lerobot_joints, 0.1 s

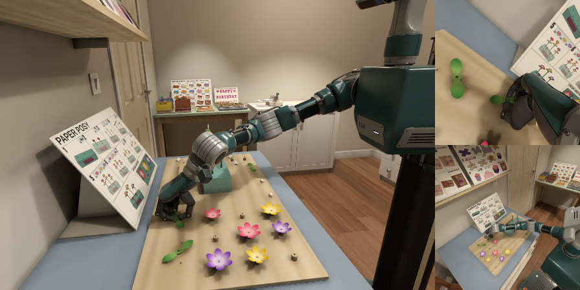R joints 67 -1 -73 64 33 -72 56, 651 161 6, -1 0 -100, 99 15 -1, 2, tips 17 33 106, 18 58 108, 6 43 69, -10 41 61, -22 40 55. Torso joints 616. Base. Camera 490 691 404, 7 -94 -32, -100 -7 -3
{"j1.pos": 67.2, "j2.pos": -1.1, "j3.pos": -73.3, "j4.pos": 63.7, "j5.pos": 32.7, "j6.pos": -71.7, "j7.pos": 55.5, "grip.pos": 3, "thumb_x.pos": 17.3, "thumb_y.pos": 33.4, "thumb_z.pos": 106.5, "index_x.pos": 18.3, "index_y.pos": 58.3, "index_z.pos": 108.0, "middle_x.pos": 6.4, "middle_y.pos": 43.4, "middle_z.pos": 68.6, "ring_x.pos": -9.7, "ring_y.pos": 41.2, "ring_z.pos": 60.9, "little_x.pos": -21.5, "little_y.pos": 40.2, "little_z.pos": 55.5, "t1.pos": 616.2, "forward.pos": 0.0, "left.pos": 0.0, "turn_left.pos": 0.0}

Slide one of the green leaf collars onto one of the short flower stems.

{"j1.pos": 68.1, "j2.pos": -0.8, "j3.pos": -72.5, "j4.pos": 64.9, "j5.pos": 33.3, "j6.pos": -73.3, "j7.pos": 55.3, "grip.pos": 0, "thumb_x.pos": 17.3, "thumb_y.pos": 36.1, "thumb_z.pos": 105.3, "index_x.pos": 19.2, "index_y.pos": 55.3, "index_z.pos": 106.5, "middle_x.pos": 6.3, "middle_y.pos": 43.3, "middle_z.pos": 69.2, "ring_x.pos": -9.7, "ring_y.pos": 41.4, "ring_z.pos": 60.6, "little_x.pos": -21.2, "little_y.pos": 40.2, "little_z.pos": 55.4, "t1.pos": 616.3, "forward.pos": 0.0, "left.pos": 0.0, "turn_left.pos": 0.0}
